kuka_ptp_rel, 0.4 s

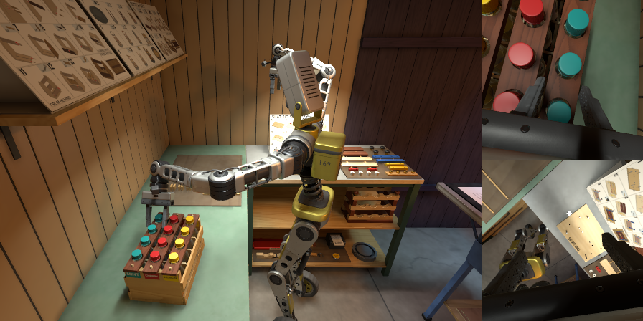R joints 6 138 22 89 -39 111 -164, 301 -355 506, 0 0 -100, 0 -100 0, 110. L joints 88 62 -92 73 -117 101 118, 459 542 163, -16 49 -86, 95 32 0, 51. Torso joints 466. Base. Camera -157 1121 826, 37 -81 -45, -91 -42 0

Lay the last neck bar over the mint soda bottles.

L: PTP_REL {A1 5.39, A2 0.17, A3 2.15, A4 0.19, A5 -0.27, A6 6.31, A7 -3.40}
